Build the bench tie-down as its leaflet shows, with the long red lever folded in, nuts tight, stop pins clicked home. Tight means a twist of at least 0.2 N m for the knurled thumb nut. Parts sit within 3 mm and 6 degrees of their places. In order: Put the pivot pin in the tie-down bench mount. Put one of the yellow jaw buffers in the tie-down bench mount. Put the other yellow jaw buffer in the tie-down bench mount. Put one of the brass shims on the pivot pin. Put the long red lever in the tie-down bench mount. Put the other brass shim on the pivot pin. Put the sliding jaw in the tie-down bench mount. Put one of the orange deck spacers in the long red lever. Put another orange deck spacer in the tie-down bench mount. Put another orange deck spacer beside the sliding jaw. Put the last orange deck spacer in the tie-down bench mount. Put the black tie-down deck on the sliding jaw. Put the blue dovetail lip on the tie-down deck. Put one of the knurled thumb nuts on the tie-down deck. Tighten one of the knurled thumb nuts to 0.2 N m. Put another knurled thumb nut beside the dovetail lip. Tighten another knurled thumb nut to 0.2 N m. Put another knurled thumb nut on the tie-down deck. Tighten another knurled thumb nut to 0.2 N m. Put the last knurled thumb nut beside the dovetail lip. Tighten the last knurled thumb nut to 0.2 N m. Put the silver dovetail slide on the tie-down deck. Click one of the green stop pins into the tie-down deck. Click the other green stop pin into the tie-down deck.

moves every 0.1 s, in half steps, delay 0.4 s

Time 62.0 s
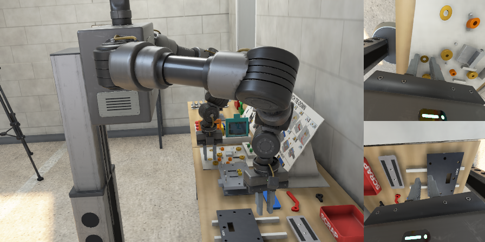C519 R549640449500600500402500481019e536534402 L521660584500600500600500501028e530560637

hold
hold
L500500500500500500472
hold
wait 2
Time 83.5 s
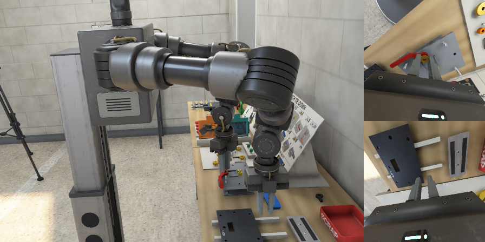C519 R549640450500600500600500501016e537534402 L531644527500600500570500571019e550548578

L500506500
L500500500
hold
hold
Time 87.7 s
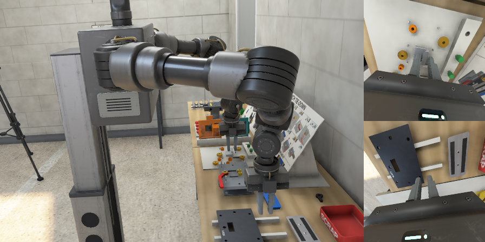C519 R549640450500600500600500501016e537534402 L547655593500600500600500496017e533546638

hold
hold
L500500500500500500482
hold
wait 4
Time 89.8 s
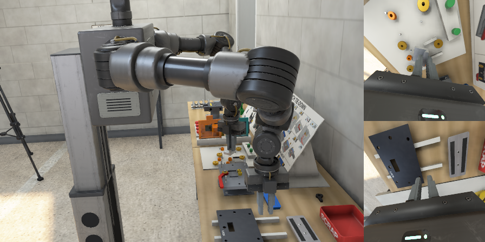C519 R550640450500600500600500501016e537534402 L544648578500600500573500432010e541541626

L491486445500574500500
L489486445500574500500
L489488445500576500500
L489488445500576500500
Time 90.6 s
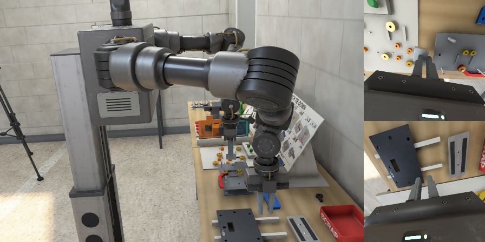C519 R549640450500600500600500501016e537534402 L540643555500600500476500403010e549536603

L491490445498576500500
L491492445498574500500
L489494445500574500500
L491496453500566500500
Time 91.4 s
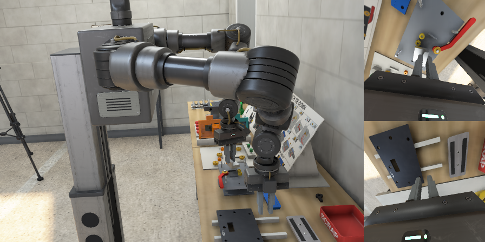C519 R550640450500600500600500501016e537534402 L537640533500600500404500473010e551532578

hold
hold
hold
L498500500
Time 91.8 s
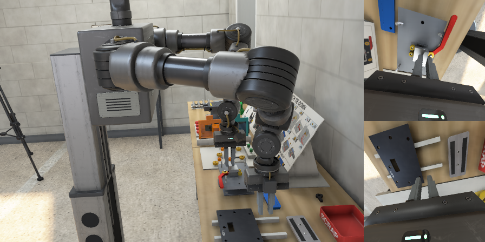C519 R549640449500600500600500501016e537534402 L536641527500600500400500498010e551531571

L499504502500502498500e499500496
L499508502
L500508500
L500510500e500524510
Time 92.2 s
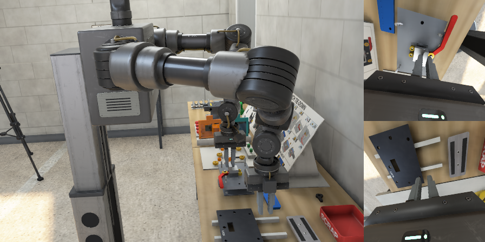C519 R549640450500600500600500501016e537534402 L536641527500600500400500499010e551532571

L500510500e501526512
L500510502e501522512
L500510502
L500508500
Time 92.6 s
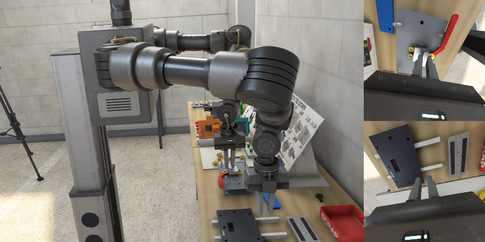C519 R549640450500600500600500501016e537534402 L535643527501600500400501499010e551532571

hold
L500498500
hold
hold
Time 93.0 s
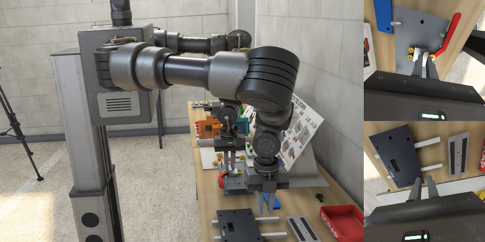C519 R550640450500600500600500501016e537534402 L536645527500600500400500499010e551537573

hold
hold
hold
L498500499500500500510
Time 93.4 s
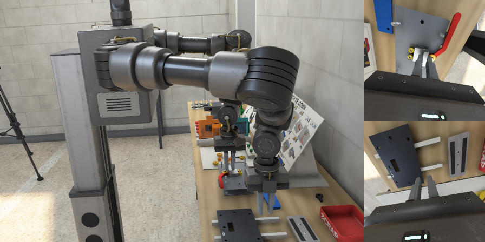C519 R550640450500600500600500501016e537534402 L536645527500600500400500499010e551537573

L498500499500500500507
hold
L500500500
L500494502
L501480504
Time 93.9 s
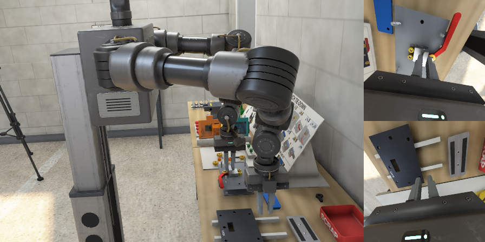C519 R549640450500600500600500501016e537534402 L536645527500600500400500499010e551537573

L503474520500490500500
L506480552500468500500
L507494583500450500500
L510508601500440500500
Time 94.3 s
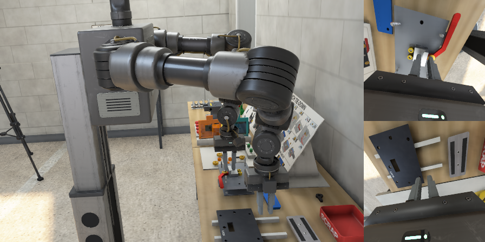C519 R549640450500600500600500501016e537534402 L535644527500600500400500499017e551537573

L508524605500438500500
L508536603500440502500
L509542597500442500500e477546612
L510542592500444500500e470548608
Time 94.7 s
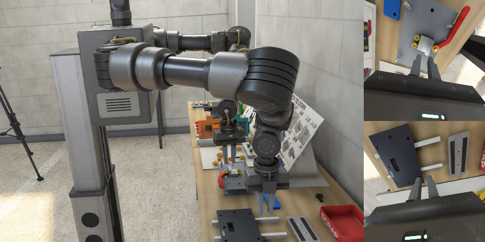C519 R549640449500600500600500501016e536534402 L536641536501600500402501481017e551534582

L507536581500452500500
L506526558500466500500
L502514533500480500500
L501506512
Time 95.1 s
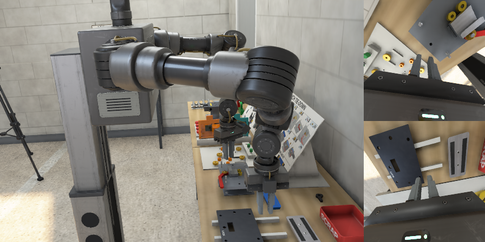C519 R549640450500600500600500501016e537534402 L538647556500600500418500442017e549540604

hold
hold
hold
hold
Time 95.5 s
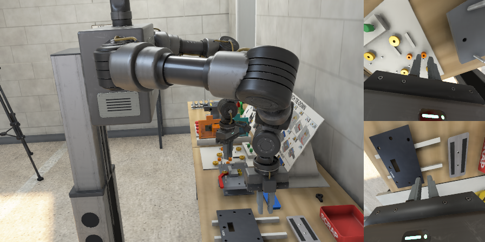C519 R549639450500600500600500501016e536534402 L539653569500600500436500423017e544546618

L500508500500500500505
L500516498
L498524499
L500528500
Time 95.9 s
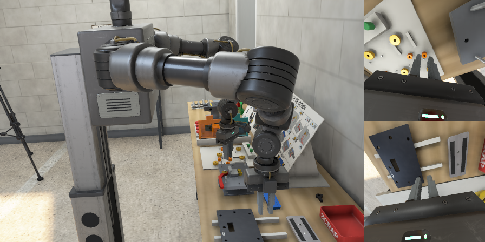C519 R549640450500600500600500501016e536534402 L539653569500600500437500423017e544546618

L500524502
L498518500
L500508500
hold
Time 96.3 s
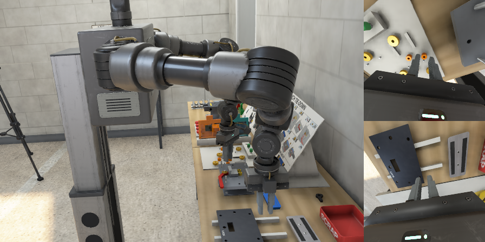C519 R549640450500600500600500501016e536534402 L539655569500600500436500423022e544548618

hold
hold
L500500500500500500478
hold
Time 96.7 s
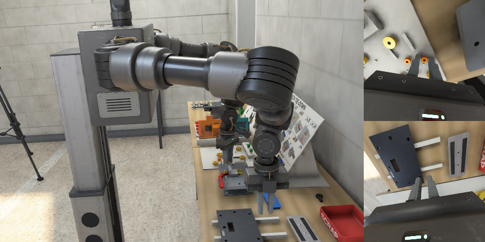C519 R549640450500600500600500501016e536534402 L539659569500600500436500423022e543551617

hold
hold
hold
hold
L500482498
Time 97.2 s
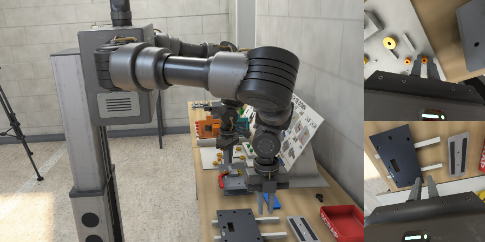C519 R549640450500600500600500501016e536534402 L539659569500600500437500423014e543551617

L498462490500498500500
L493444461500486500500
L486438425500474500500
L484434397502466500500e535462403
L481436385502462500500
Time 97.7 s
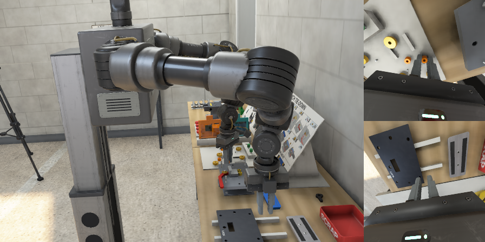C519 R550640450500600500600500501016e536534402 L539657569500600500437500423015e543551617

L482452379500458500500
L479472378500456500500
L478488374500454500500
L478496374500454500500
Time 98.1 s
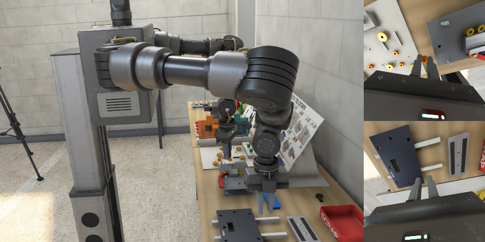C519 R549639450500600500600500501016e537534402 L537645553500600500452500412015e548544607

L481500385500460500500
L486500405500468500500e487506409
L490502441498480500500
L496506474498490499500
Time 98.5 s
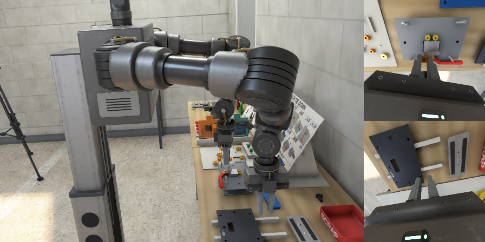C519 R549640450500600500600500501016e537534402 L533640529500600500480500402015e551542582

hold
hold
hold
hold
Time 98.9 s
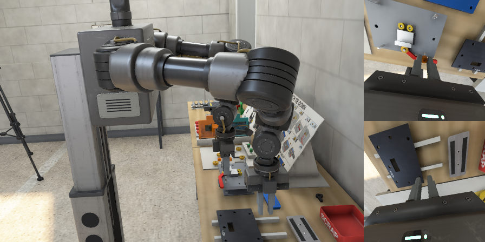C519 R549640449500600500600500501016e537534402 L530640512500600500500500400015e548545564

hold
L500504500
L500508500
L500512500
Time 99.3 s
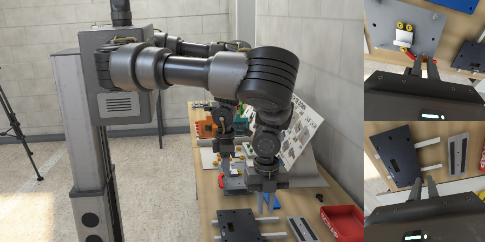C519 R550640450500600500600500501016e536534402 L530640512501600500501500400015e548545563

L500512500
L500512500
L500512500
L500512500
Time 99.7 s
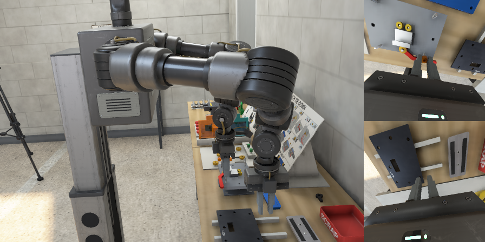C519 R549640450500600500600500501016e536534402 L530642512500600500501500400015e548546563

L500512500
L500512500
L500512500
L500512500
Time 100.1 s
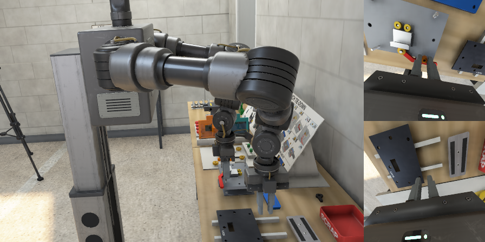C519 R549640450500600500600500501016e536534402 L530644512501600500501500400015e548548563

L500512500
L500512500
L500510500
L500506500
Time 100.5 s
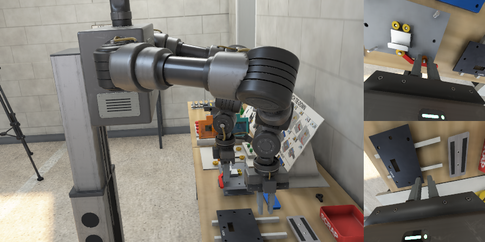C519 R549640450500600500600500501016e536534402 L530646512501600500501500400015e547550563

hold
hold
L500500500
hold
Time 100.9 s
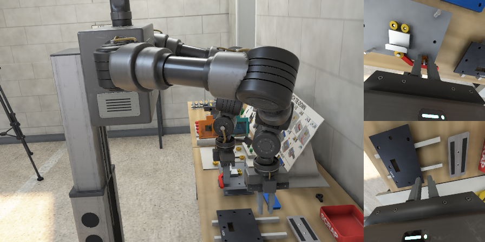C519 R549639450500600500600500501016e536534402 L530648512501600500501500400015e547551563

hold
hold
L500500500500500500510
L500500500500500500507
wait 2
L500494500
L498480500
L499464506
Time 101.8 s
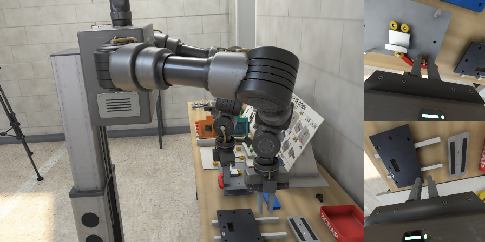C519 R549640450500600500600500501016e536534402 L530648512500600500501500400023e547551563

L502454518
L508458541
L515476579
L522494610
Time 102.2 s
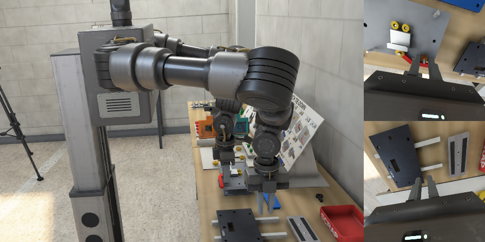C519 R549640450500600500600500501016e536534402 L530646512501600500500500400022e547550563

L524506626
L524514628
L523524624e489500620
L523534622
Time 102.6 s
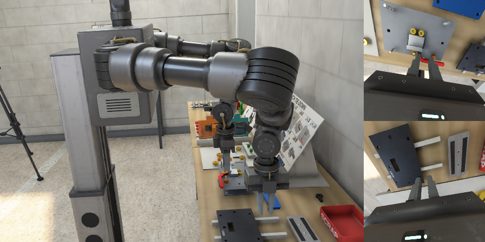C519 R549640449500600500600500501016e536534402 L532639522501600500501500400022e550544571

L523538622
L522538620
L521536616
L517530599
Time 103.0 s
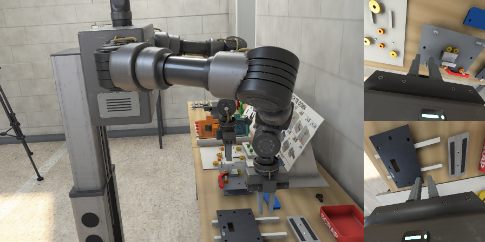C519 R550640450500600500600500501016e536534402 L537643548501600500501500400022e550544597

L513522573
L508512543
L502506518
hold
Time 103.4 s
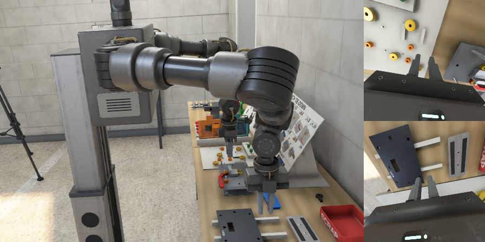C519 R550640450500600500600500501016e536534402 L541650571500600500501500400022e543547620

L500500500
hold
hold
L500508500
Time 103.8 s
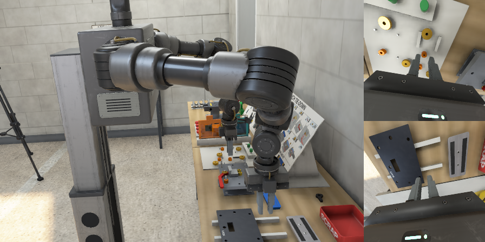C519 R549640450500600500600500501016e536534402 L543653579500600500500500400022e538548629

L500516500
L498526500e502512491
L500528500e502514489
L500524502
L498516500
L498510500
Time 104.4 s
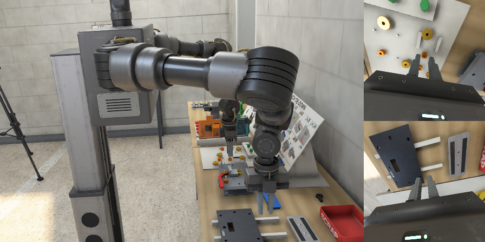C519 R549640450500600500600500501016e536534402 L543654579500600500501500400022e538549629

hold
hold
L500498500
hold
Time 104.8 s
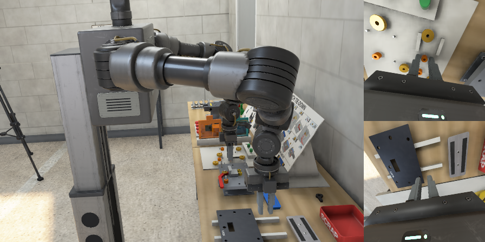C519 R549640450500600500600500501016e537534402 L543659579500600500501500400022e538552628

hold
L500500500500500502478
hold
hold
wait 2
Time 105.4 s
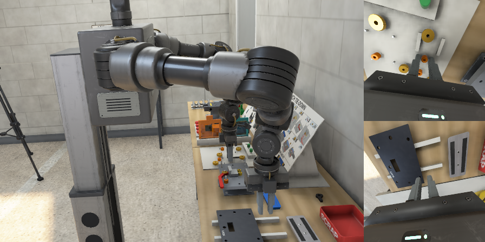C519 R549640450500600500600500501016e537534402 L543659579500600500501500400022e538552628

hold
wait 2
L501484496
L502466483
L506450449
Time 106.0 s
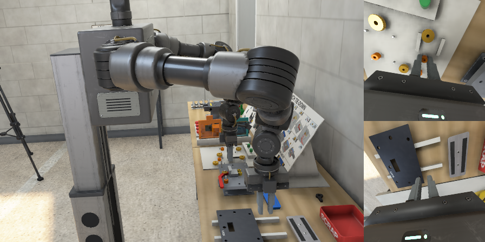C519 R549640450500600500600500501016e537534402 L543659579500600500501500400015e538552627

L511444415
L516440395
L517442391
L517444391e535460397
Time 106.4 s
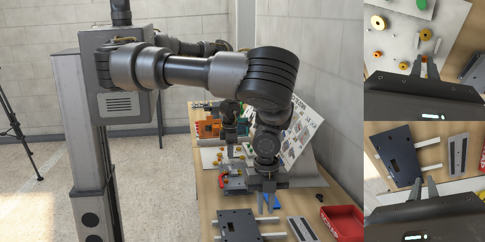C519 R549639450500600500600500501016e537534402 L543655577500600500501500400015e539550627

L517448389e529464397
L516466387e520482394
L517482381e512498388
L518496378e505504384
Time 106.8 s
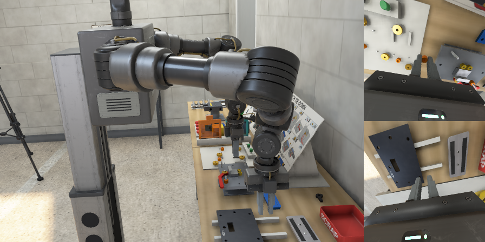C519 R550640449500600500600500501016e537534402 L546643556500600500501500400015e546544612

L517500381500500498500e498506381
L516500393
L512500413
L508502447
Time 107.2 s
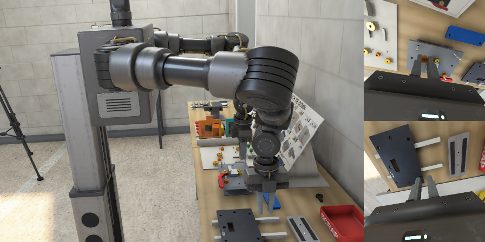C519 R549639450500600500600500501016e537534402 L550637533499600500501500400015e551540590

L503506477
hold
hold
hold
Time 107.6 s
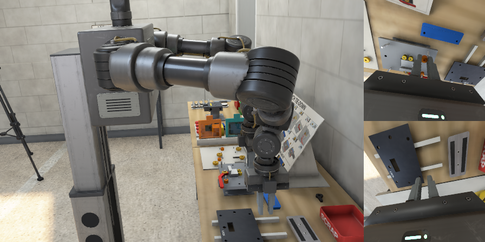C519 R549640449500600500600500501016e537534402 L553638513500600500501500400015e550541569

L500500500
hold
hold
hold
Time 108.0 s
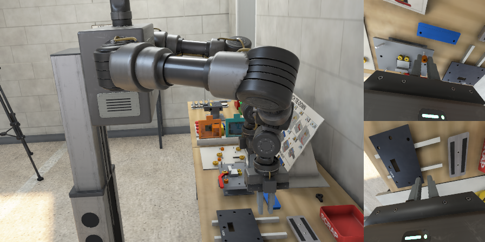C519 R550640450500600500600500501016e537534402 L553638512500600500501500400015e549542566

L500502500
L500506500
L500510500
L498510500
L499512502
L499516502
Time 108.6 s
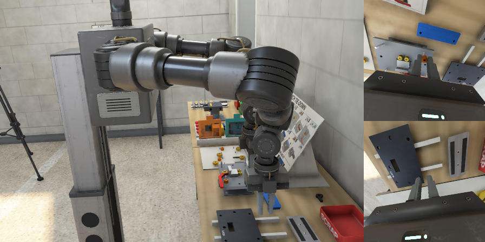C519 R549640450500600500600500501016e536534402 L553638512500600500501500400015e549542566

L499520502
L500500500
L498496500
hold
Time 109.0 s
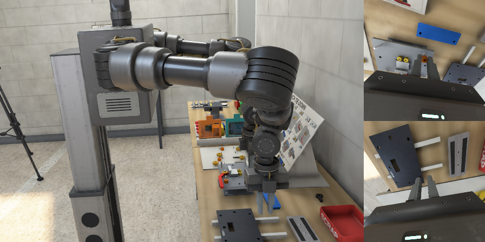C519 R549639450500600500600500501016e536534402 L553639512501600500501500400015e549543566

hold
hold
hold
L500502500
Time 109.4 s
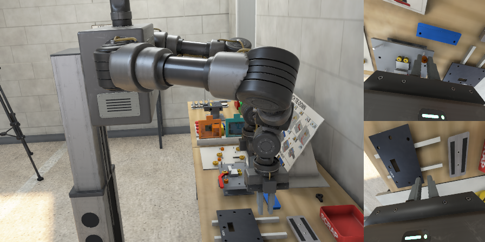C519 R550640450500600500600500501016e536534402 L553640512500600500501500400015e549543566

L500508500
L498510500
L499510502
L500510502
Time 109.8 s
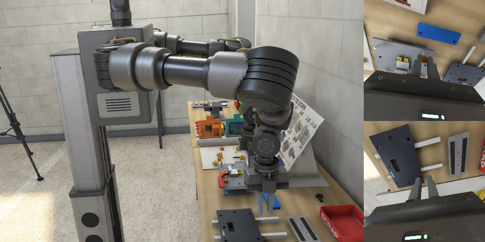C519 R549639450500600500600500501016e536534402 L553639512500600500501500400015e549543566

L500512500
L500512500
L500514500
L500518500
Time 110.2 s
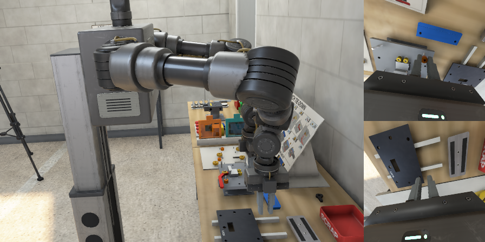C519 R549640450500600500600500501016e536534402 L553641512500600500501500400015e549544566

L502518500
L502516500
L502512500
L502514500
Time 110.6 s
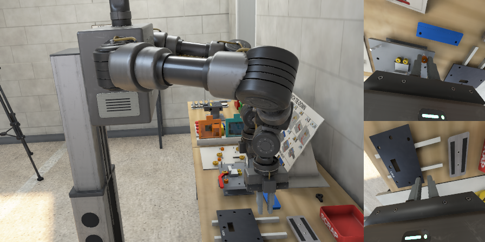C519 R549639450500600500600500501016e536534402 L553643512500600500501500400015e549545566

L502514500
L502514500
L502512500
L502510500
